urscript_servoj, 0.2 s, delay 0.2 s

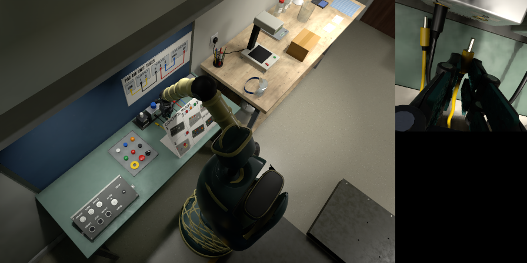R joints 150 -11 -3 118 22 -32 -12, 654 -183 69, 3 1 -100, -7 -100 -1, 13. Torso joints 557. Base. Camera -24 521 1603, 25 -42 -87, -78 -62 8
servoj([2.6191, -0.1958, -0.0577, 2.0570, 0.3869, -0.5653, -0.2105])
rq_move(226)
set_torso([0.557])
set_base([0.000, 0.000, 0.0000])

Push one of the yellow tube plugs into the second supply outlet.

servoj([2.6054, -0.1934, -0.0564, 2.0549, 0.3878, -0.5502, -0.2133])
rq_move(255)
set_base([0.000, 0.000, -0.0001])
